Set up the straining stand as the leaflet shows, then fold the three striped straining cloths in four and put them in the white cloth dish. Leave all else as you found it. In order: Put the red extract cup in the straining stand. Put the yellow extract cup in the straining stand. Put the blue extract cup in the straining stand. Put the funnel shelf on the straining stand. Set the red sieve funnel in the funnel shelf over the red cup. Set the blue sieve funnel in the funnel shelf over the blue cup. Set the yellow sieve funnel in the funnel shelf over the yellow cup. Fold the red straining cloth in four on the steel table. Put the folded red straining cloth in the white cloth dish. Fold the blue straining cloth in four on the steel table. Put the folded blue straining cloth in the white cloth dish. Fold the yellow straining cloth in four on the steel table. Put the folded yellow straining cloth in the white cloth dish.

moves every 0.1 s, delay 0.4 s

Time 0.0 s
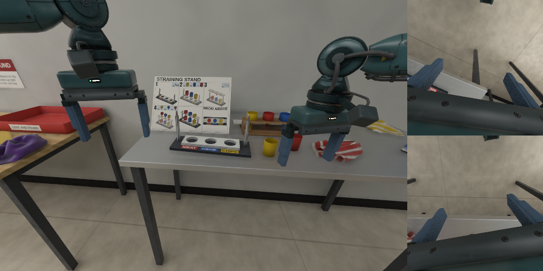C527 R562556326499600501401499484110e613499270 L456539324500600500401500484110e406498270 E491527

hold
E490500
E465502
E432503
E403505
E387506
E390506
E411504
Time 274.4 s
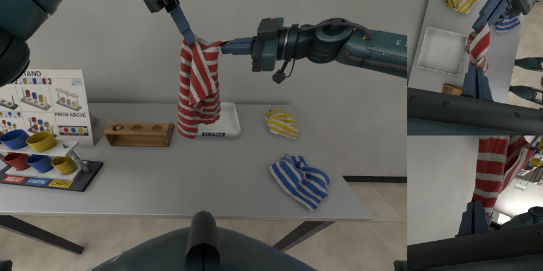C543 R514526361411512544468551420002e617525285 L495524358547588505500505400002e428514306 E500543

R499494501504507496500 L499499499
R500493501505509494500 L498499500
R501492500505511493500 L496498500501501500500
R501491501505511492500 L495497500502502499500
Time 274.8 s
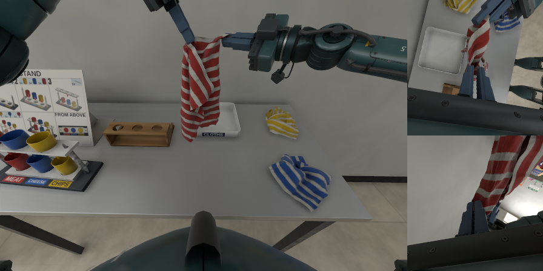C543 R515522362416504554458558430002e618523283 L494523358547588505500505400012e428513306 E500543

R501491502505511491500 L492496499503503497500
R501492502504512491500 L490496500504505496500
R501491502504512490500e469457482 L489495500504506496500e487501496
R501491501504511490500e469463482 L490494500504506495500
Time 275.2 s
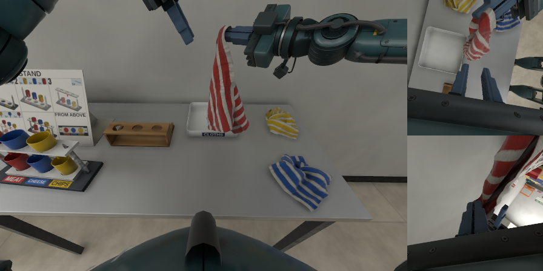C543 R515519362424506564455566440002e614508279 L494523358547588505500506400024e427513305 E500543

R501492501504511491500e469469483 L491493500504505496500
R501492501504511491500e469473484 L490495500504505496500
R501493500503509492500e473479486 L491495499504505496500
R501494500502507493500e479485489 L493496500503504497500
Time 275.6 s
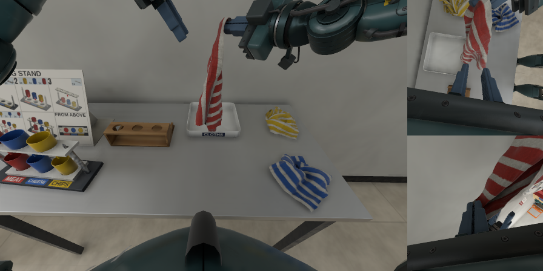C543 R515515363437510577455577454002e603487272 L490521358552585506493511401024e422514304 E500543

R501496501502506495500e485490493 L496497500502503498500
R501497501501504497500e490494496 L497499500501502499500
R500498500500502498500 L498500500501501499500
hold
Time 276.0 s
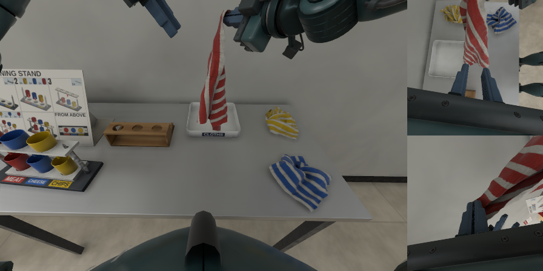C543 R516511363451513586460584465002e590476265 L485519358558581507487518403024e418516303 E500543

hold
hold
hold
hold
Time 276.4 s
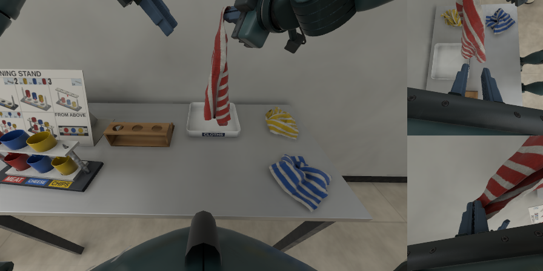C543 R516510363458514590463587469002e585472262 L484518358560580507484521404024e416517303 E500543

hold
hold
hold
hold
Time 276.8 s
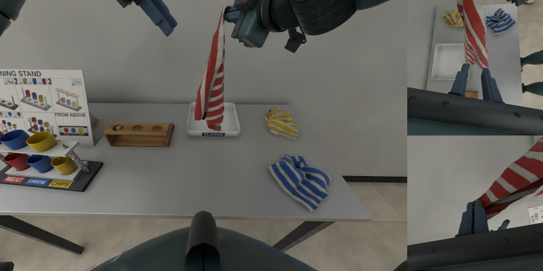C543 R516510363458514590463587468002e585472262 L484518358560579507484521404024e416517303 E500543

hold
hold
hold
hold
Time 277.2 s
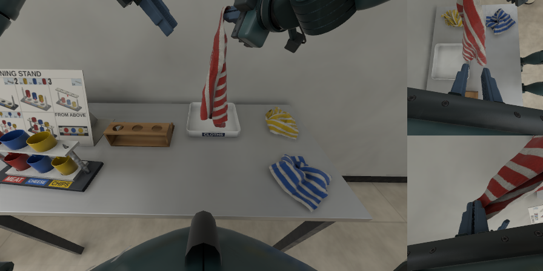C543 R516510363458514590463587468002e585472262 L484518358560580507484521404024e416517303 E500543

hold
hold
hold
hold
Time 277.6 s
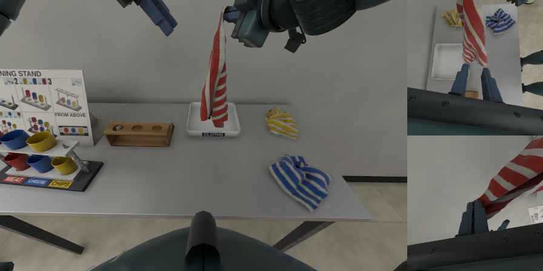C543 R516510363458515590463587468002e585472262 L484518358560580507484521404024e416517303 E500543

hold
hold
hold
hold
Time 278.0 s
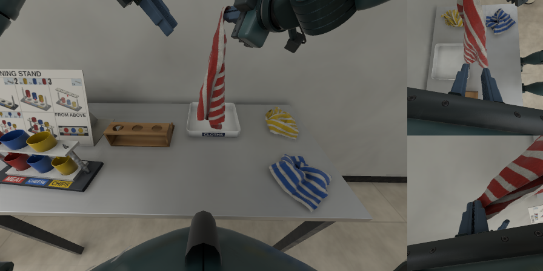C543 R516510363458515590463587468002e585472262 L484518358560580507484521404024e416517303 E500543

hold
hold
hold
hold
